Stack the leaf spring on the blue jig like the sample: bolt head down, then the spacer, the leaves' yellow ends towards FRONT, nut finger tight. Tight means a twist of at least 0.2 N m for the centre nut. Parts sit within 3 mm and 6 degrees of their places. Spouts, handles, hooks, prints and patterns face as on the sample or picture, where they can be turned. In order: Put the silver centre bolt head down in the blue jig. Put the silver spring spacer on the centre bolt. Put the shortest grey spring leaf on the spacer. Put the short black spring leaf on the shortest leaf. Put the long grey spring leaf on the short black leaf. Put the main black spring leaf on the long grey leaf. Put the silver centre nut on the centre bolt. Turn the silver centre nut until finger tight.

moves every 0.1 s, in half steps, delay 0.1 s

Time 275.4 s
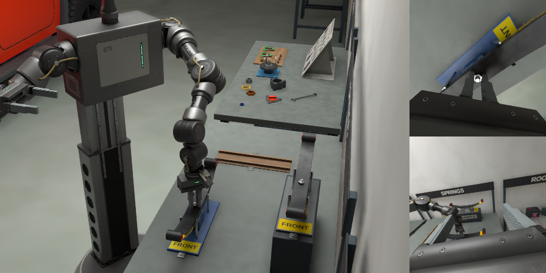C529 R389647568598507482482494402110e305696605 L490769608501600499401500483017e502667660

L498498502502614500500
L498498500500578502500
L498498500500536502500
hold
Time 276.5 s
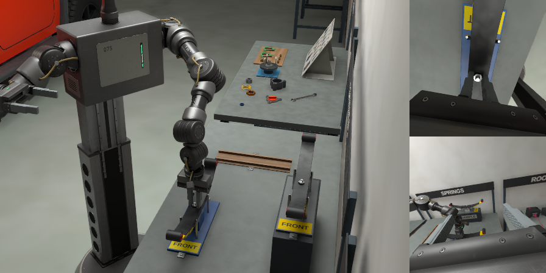C529 R389648568598507482482494402110e305697605 L490769608500600500407500537019e502666659

hold
hold
hold
L504486500
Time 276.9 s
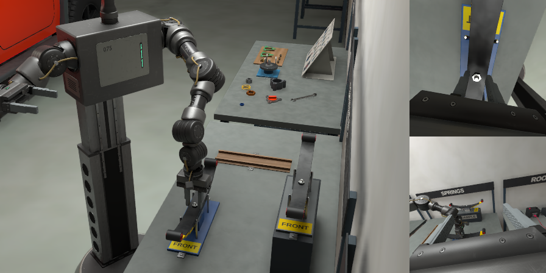C529 R389647568598507482482494402110e304697605 L489768608500600500407500537036e502666659

L502462500498498500500
L500434504492492500500
L496414512484484501500
L495404530476478501500
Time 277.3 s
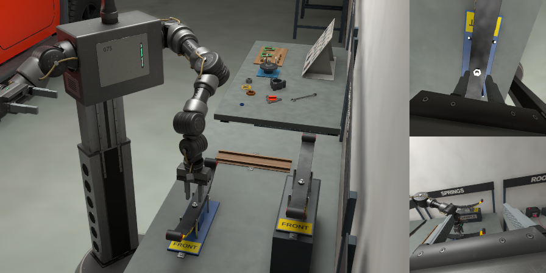C529 R389648567598507482482494402110e305697605 L489757609500600494405502532036e510657662

L492406554472474501500
L489418570472474501500
L487432573476476501500
L489448564480480499500
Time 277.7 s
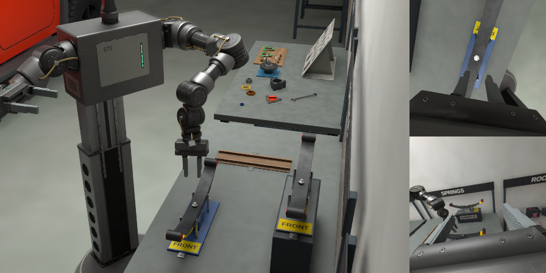C529 R389647568598507482482494402110e305697605 L488740621503597475401506514036e527645674

L490462548486486499500
L493478532494492498500
L499490514498496500500
hold
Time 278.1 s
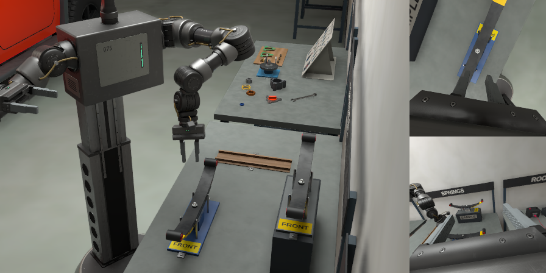C529 R389647568598507482482494402110e305697605 L486734628505595469400508506036e530641677

hold
hold
hold
hold
hold
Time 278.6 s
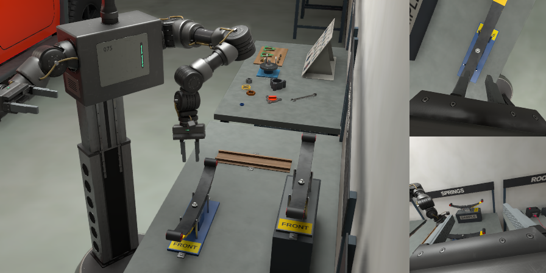C529 R389647568598507482482494402110e305697605 L486734628505595469400507506036e530642677

hold
hold
hold
hold
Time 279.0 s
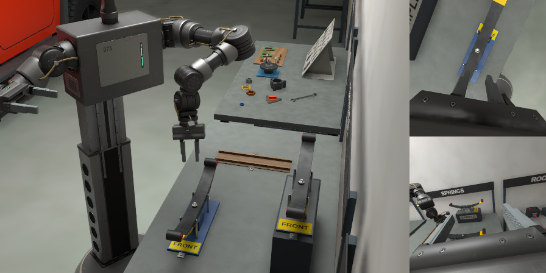C529 R389647568598507482482494402110e305697605 L487734628505595469400507506036e530642677

hold
hold
hold
hold
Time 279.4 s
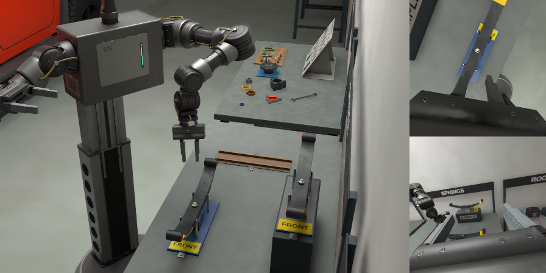C529 R389647568598507482482494402110e304697605 L486734628505595469400507506036e530642677

done
